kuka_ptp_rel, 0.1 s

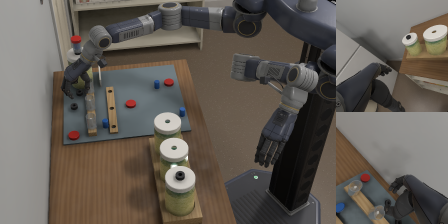R joints 46 84 -81 44 74 -55 8, 690 -436 980, -1 1 -100, 99 -16 -1, 40, tips 15 20 124, 24 74 126, 6 74 125, -10 40 66, -21 39 60. L joints -59 81 57 137 -78 -98 -51, 355 237 1084, 0 0 -100, -94 -34 0, 96, tips 15 12 123, 21 -106 124, 4 -106 125, -13 -107 122, -28 -104 102. Torso joints 590. Base. Camera 1152 930 2158, -39 -63 -67, -84 54 0

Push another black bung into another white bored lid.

R: PTP_REL {A1 -1.62, A2 -1.18, A3 1.29, A4 -5.51, A5 1.37, A6 1.48, A7 -4.96}
R: GRIP(40.0)
